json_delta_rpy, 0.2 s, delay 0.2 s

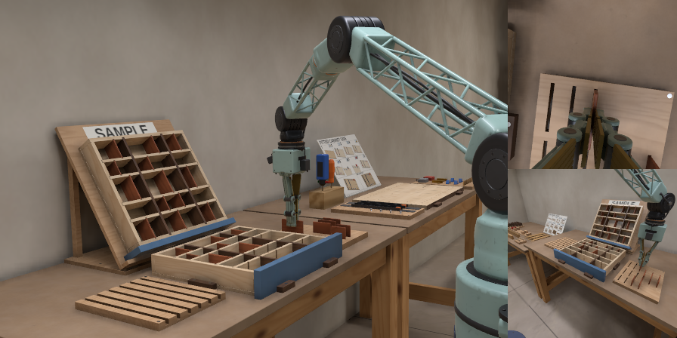R 863 -571 63, 0 0 -100, 3 -100 0, 3. Camera -177 1108 477, 58 -81 -12, -82 -58 -2

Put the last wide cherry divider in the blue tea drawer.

{"arm": {"position": {"x": -1.0, "y": 3.0, "z": 26.2}, "grip": 0.00}}
